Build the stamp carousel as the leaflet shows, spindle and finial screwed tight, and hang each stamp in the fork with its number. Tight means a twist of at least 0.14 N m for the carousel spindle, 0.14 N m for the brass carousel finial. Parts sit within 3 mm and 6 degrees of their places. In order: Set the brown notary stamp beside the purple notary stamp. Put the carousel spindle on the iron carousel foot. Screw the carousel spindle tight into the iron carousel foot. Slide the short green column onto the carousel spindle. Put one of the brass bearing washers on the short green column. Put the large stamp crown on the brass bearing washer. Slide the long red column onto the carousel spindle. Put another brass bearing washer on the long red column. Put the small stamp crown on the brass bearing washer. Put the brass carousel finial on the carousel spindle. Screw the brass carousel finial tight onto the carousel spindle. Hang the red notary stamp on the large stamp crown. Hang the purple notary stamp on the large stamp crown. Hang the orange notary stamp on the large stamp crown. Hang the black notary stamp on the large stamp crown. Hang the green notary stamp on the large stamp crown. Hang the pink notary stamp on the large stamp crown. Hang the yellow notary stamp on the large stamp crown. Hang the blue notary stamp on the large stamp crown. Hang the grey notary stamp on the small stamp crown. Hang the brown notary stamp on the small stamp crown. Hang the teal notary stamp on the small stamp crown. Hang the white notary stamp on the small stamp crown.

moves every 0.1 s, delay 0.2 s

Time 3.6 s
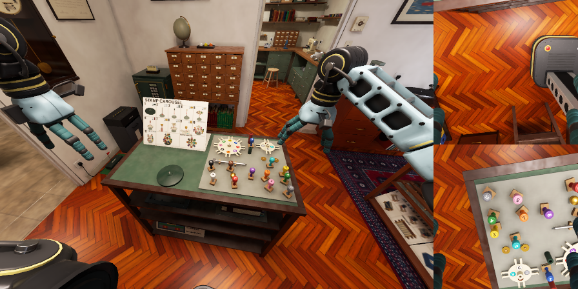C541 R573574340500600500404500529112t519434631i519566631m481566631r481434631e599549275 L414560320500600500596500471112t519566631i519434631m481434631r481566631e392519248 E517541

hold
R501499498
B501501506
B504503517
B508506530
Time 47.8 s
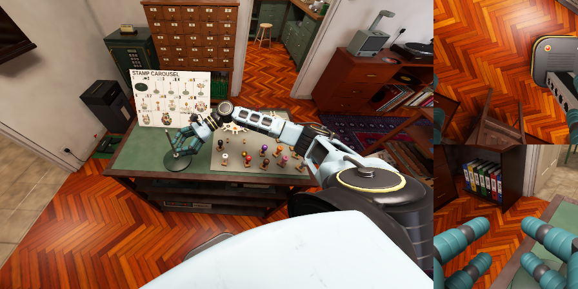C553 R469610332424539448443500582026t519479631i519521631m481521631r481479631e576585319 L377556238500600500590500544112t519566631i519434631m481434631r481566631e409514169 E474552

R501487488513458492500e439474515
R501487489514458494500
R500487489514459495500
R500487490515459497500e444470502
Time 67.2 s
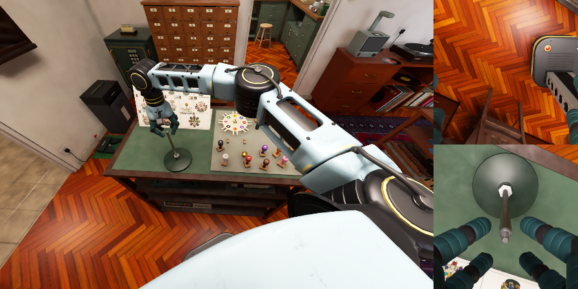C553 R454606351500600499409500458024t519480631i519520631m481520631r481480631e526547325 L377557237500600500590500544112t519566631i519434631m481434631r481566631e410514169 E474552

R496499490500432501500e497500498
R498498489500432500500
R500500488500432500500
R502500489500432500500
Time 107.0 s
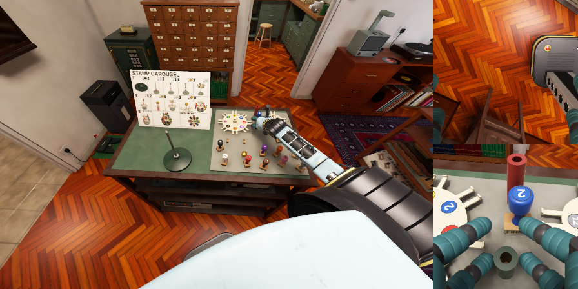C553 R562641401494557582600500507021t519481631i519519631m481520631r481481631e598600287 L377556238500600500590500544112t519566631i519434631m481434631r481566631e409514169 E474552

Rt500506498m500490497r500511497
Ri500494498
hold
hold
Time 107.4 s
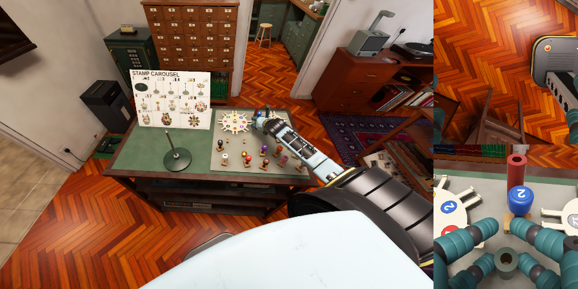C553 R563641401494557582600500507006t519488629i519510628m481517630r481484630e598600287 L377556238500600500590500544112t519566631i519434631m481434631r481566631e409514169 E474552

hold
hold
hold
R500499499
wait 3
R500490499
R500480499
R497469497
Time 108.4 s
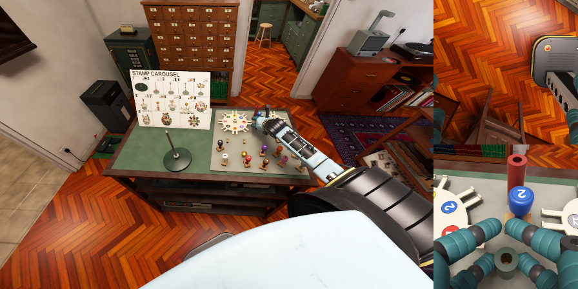C553 R562641401494557582600500507002t519489629i519507628m481517631r481484631e598600287 L377556238500600500590500544112t519566631i519434631m481434631r481566631e409514169 E474552

R490463494500498499500e511488503
R472462486501494500500e510489503
R453465477501490500500e506493503
R440467470500487500500e501497504
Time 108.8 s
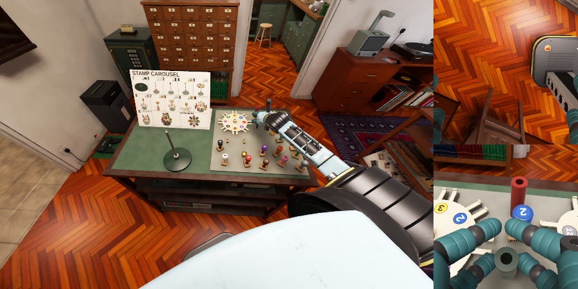C553 R560630400493557582600499509002t519489629i519507628m481517631r481484631e600597288 L377556238500600500590500544112t519566631i519434631m481434631r481566631e409514169 E474552

R434468467500486500500e496500507
R432468466500485500500e492501510
R432468465500485501500e488503513
R433468465500485501500e484505516
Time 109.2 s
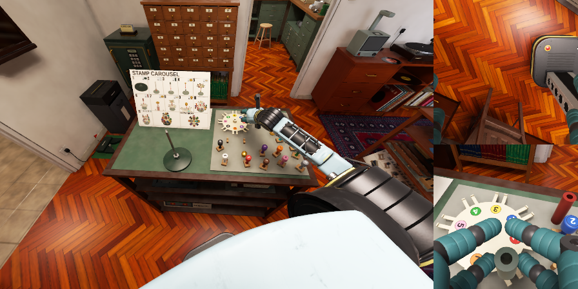C553 R540619390482557580597499522002t519489629i519507628m481517631r481484631e601595289 L377556238500600500590500544112t519566631i519434631m481434631r481566631e409514170 E474552

R433468466500484501500e479506520
R432468466500484500500e473508523
R432467466500484500500e466508525
R432467466500485501500e460508526
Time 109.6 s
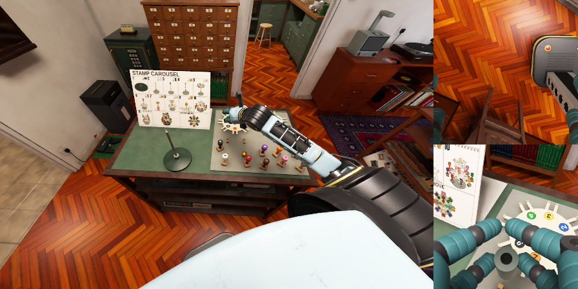C553 R517608379469557576592499539002t519489629i519507628m481517631r481484631e596597294 L377556238500600500590500544112t519566631i519434631m481434631r481566631e409514170 E474552

R432467466500485501500e455507526
R432467465500484501500e451504526
R432467465500484500500e447501525
R432467466500484500500e444497524
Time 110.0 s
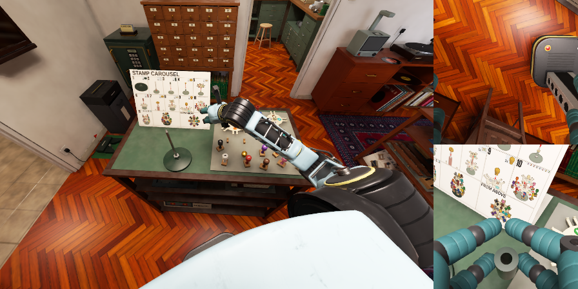C553 R494598367456557570584499554002t519489629i519507628m481517631r481484631e584600302 L377556238500600500590500544112t519566631i519434631m481434631r481566631e409514169 E474552

R433467466500485501500e441494521
R434468466500485501500t500496502i500508503m500498500r500501500e441491518
R437473467500486501500m500498501r500501501e445489513
R453491474500489500500t500496502
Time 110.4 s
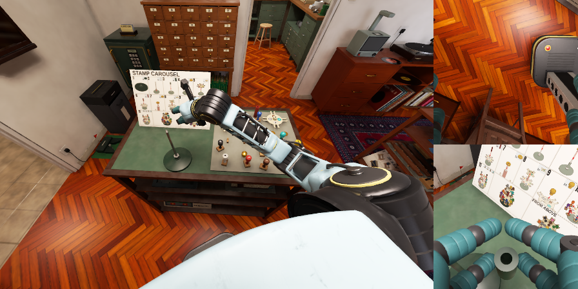C553 R470587356445557561574499567002t519489629i519507628m481517631r481484631e565600311 L377556238500600500590500544112t519566631i519434631m481434631r481566631e409514169 E474552

R470508483500492501500m500497500
R487514492m500496500
Rm500496499r500503499
Rr500504498
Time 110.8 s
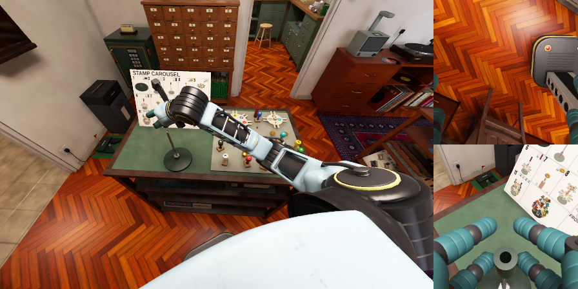C553 R455585348438557554565499576013t519485631i519514631m481517632r481483632e551598313 L377557238500600500590500544112t519566631i519434631m481434631r481566631e410514169 E474552

hold
Rr500505498
Rm500496498
Rr500505498
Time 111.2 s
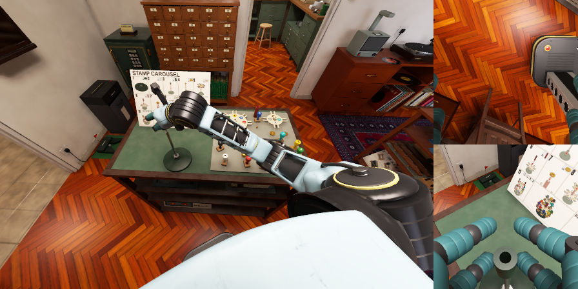C553 R454586347437557553564500576014t519485631i519515631m481517632r481483632e551599312 L377556238500600500590500544112t519566631i519434631m481434631r481566631e409514169 E474552

Rm500495498r500506498
R503500500
hold
Rr500506498
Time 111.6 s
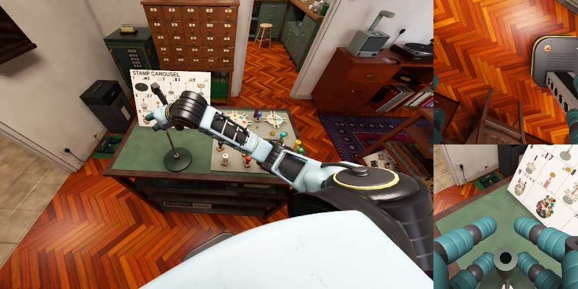C553 R454586347437557553564500577014t519485631i519515631m481517631r481483631e551599312 L377556238500600500590500544112t519566631i519434631m481434631r481566631e409514169 E474552

R502499500m500494498
Rr500507498
hold
hold
R502502499r500508498
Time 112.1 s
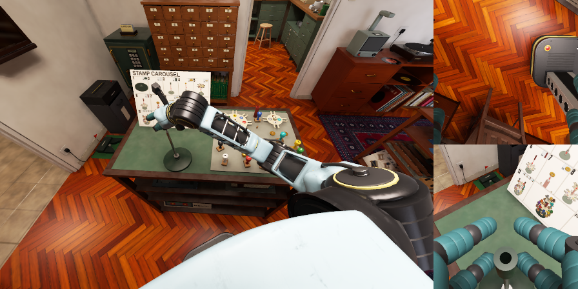C553 R454586348437557553564500577014t519485631i519515631m481516631r481483631e552599312 L377556238500600500590500544112t519566631i519434631m481434631r481566631e409514169 E474552

R502505499m500493498
R502509499
R502510500
R502511500
R502512499r500508497
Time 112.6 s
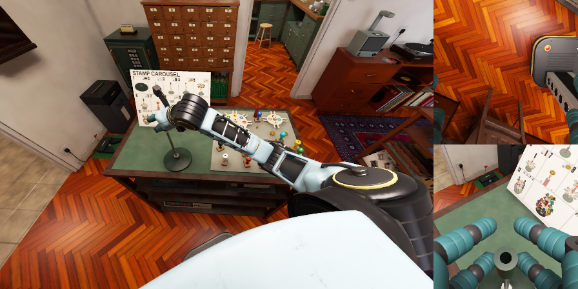C553 R454588348437557553564500576014t519485631i519515631m481516631r481484632e552600312 L377556238500600500590500544112t519566631i519434631m481434631r481566631e409514169 E474552

R502513499m500492497
R502514499r500509497
R502522500
R501531500e511508492
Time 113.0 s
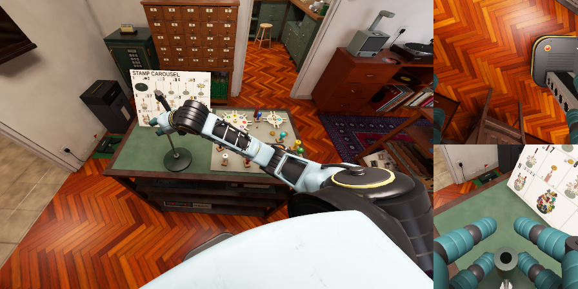C553 R455593348437557553564500576014t519485631i519515631m481516631r481484631e554601310 L377556238500600500590500544112t519566631i519434631m481434631r481566631e409514169 E474552

R501539500e513509490
R502542499m500491497r500509497
R502544499
R502544499
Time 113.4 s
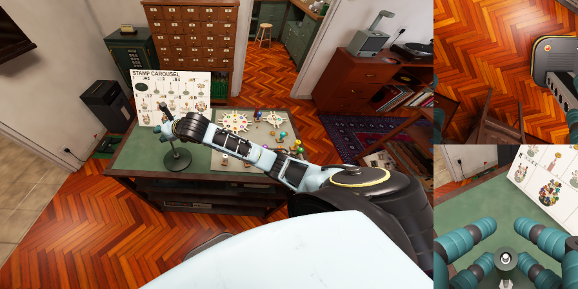C553 R454603348437557553564500576014t519485631i519515631m481516631r481484631e557604307 L377556238500600500590500544112t519566631i519434631m481434631r481566631e409514169 E474552

R502544499r500510496
R502544499e507508488
R501542499e506506490
R502539499m500490497
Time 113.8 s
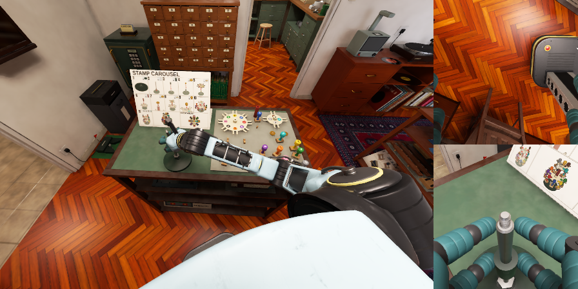C553 R455619348437557553564500576014t519485631i519515631m481516631r481484631e561607302 L377556238500600500590500544112t519566631i519434631m481434631r481566631e409514169 E474552

R502530500
R502520499t500493500i500507500m500497497r500504497
R501510499t500489500i500512500m500503498r500497497
Rm500505498r500495498
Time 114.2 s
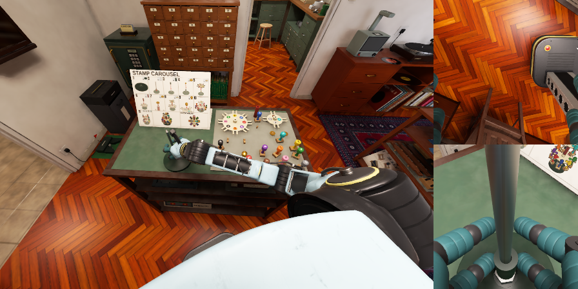C553 R455631348437557553564500576014t519485631i519515631m481516631r481484631e563610299 L377556238500600500590500544112t519566631i519434631m481434631r481566631e409514169 E474552

Rt500494500m500507499r500494499
Rm500507501r500493501
Rm500506501r500494501
Rr500495501
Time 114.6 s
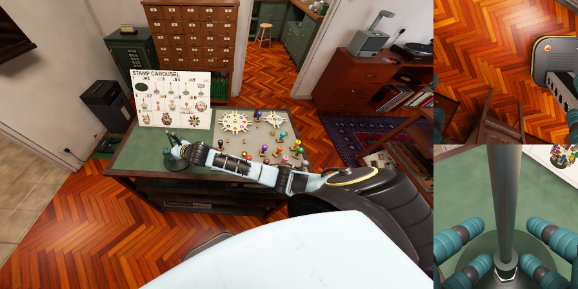C553 R455633348437557553564500576036t519474631i519526631m481521629r481479629e563610298 L377556238500600500590500544112t519566631i519434631m481434631r481566631e409514169 E474552

Rm500503501r500497501
R501500500
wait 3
Re497504494
R501499499e491512480
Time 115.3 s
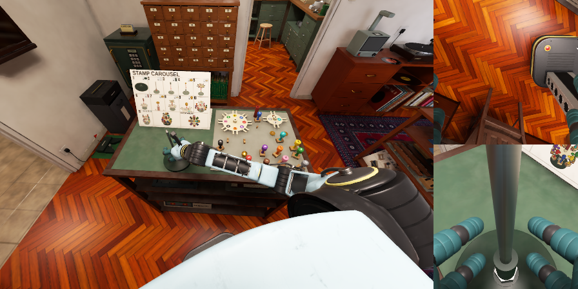C553 R455633348437557553564500577037t519474631i519527631m481527631r481473631e563610298 L377556238500600500590500544112t519566631i519434631m481434631r481566631e409514169 E474552

Re484518467
R501499499e479519458
Re475517455
R502500500e478512463
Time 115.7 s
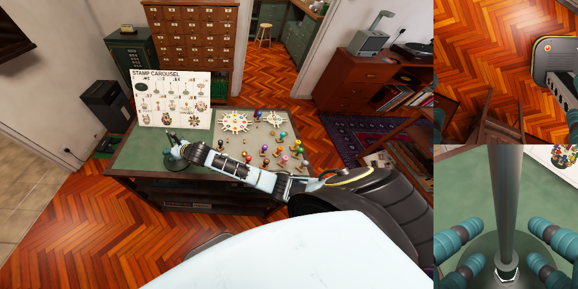C553 R454633348437557553564500577037t519474631i519527631m481527631r481473631e560613292 L377556238500600500590500544112t519566631i519434631m481434631r481566631e409514169 E474552

Re486507477
hold
R502500500
hold
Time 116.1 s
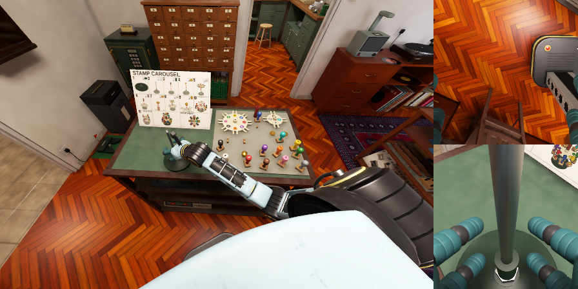C553 R455633348437557553564500577037t519474631i519527631m481527631r481473631e554618280 L377556238500600500590500544112t519566631i519434631m481434631r481566631e409514170 E474552

hold
hold
R508496494
R515493488
R521490483
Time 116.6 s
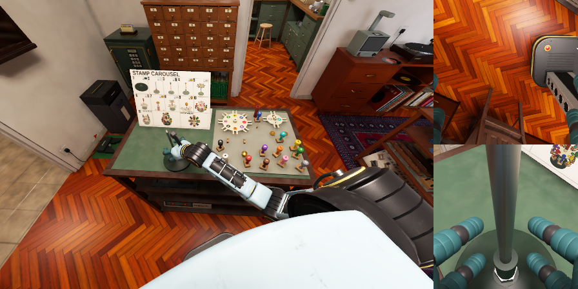C553 R455633348437557553564500577037t519474631i519527631m481527631r481473631e553618279 L377556238500600500590500544112t519566631i519434631m481434631r481566631e409514170 E474552

R524490483t500497500i500503500m500503500r500497500
R530489488499501499500
R537490498498502498500
R543494521497503497500
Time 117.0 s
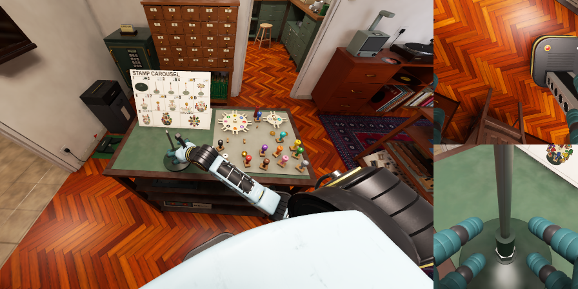C553 R461630343437557553564500577039t519473631i519528631m481528631r481472631e558619276 L377556238500600500590500544112t519566631i519434631m481434631r481566631e409514170 E474552

R546499543496505496500e522492523
R550503557496506495500e521489531
R553503560495506495500e521487531
R557503556495506495500e522485527
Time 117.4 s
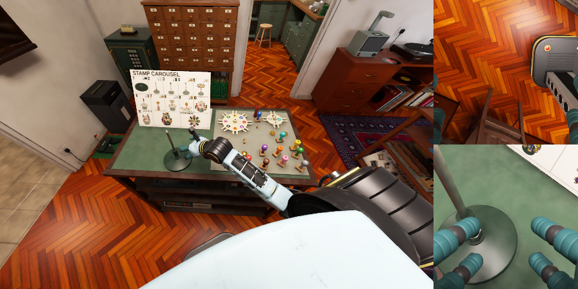C553 R475629351441561554567500574042t519471631i519529631m481529631r481471631e567618277 L377556238500600500590500544112t519566631i519434631m481434631r481566631e409514170 E474552

R561502552495506495500
R566502547496506495500
R569502543496506495500
R571502538496506496500
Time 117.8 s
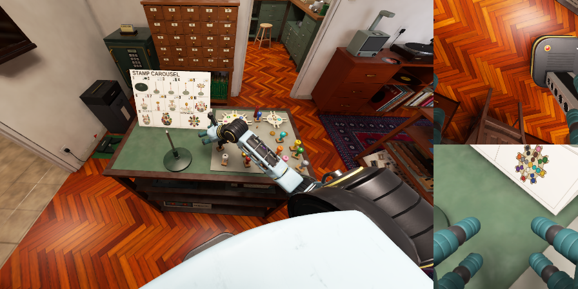C553 R495630370449567553572500569042t519471631i519529631m481530631r481470631e574613287 L377556238500600500590500544112t519566631i519434631m481434631r481566631e409514169 E474552

R573503534495506496500
R575503528495506496500
R577503524496505496500e530481503
R578503519496505496500
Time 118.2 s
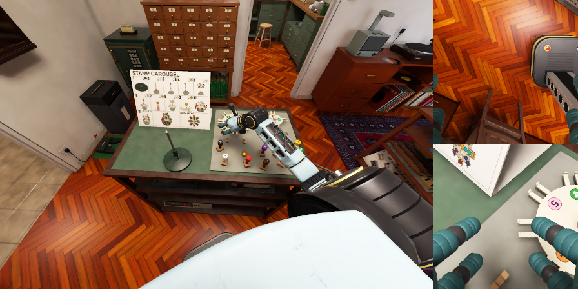C553 R519632383456572553577500564042t519471631i519529631m481530631r481470631e583607291 L377556238500600500590500544112t519566631i519434631m481434631r481566631e409514169 E474552

R579502515496505496500
R579503509496505496500
R580503505495505496500
R579503501496505496500
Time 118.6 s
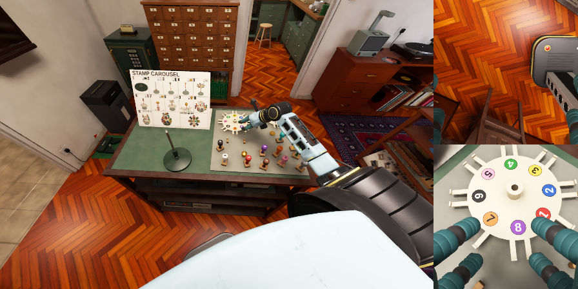C553 R545633389461577551580500560042t519471631i519529631m481530631r481470631e593601291 L377556238500600500590500544112t519566631i519434631m481434631r481566631e409514169 E474552

R575503498496505497500
R560507497497504497500
R543510497497503498500
R524509498
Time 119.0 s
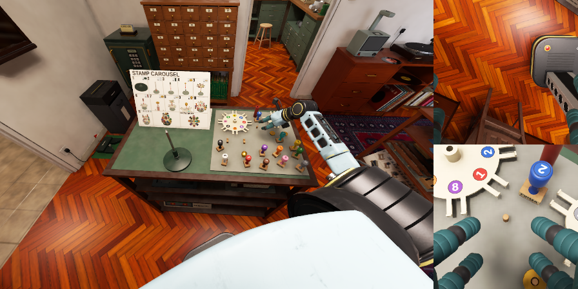C553 R572634390467580549583500556042t519471631i519529631m481530631r481470631e601596288 L377556238500600500590500544112t519566631i519434631m481434631r481566631e409514169 E474552

hold
hold
R501500499
hold
